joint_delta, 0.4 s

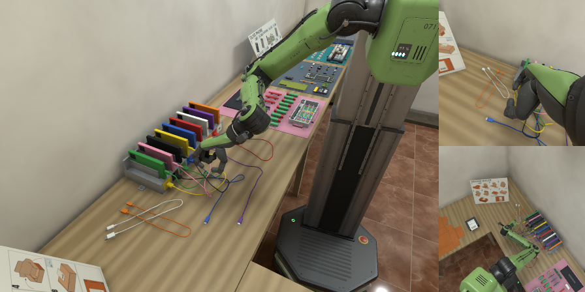R joints -12 46 115 -93 115, 405 -468 186, 36 -9 -93, -8 -99 6, 13, tips 17 27 106, 17 67 108, 7 44 74, -10 40 66. Torso joints 840. Base. Camera 970 -197 789, -72 -29 -63, -36 93 -2

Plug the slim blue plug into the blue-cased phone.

R497502501502503501t500499500i500500500m500500500r500500500 B500500511
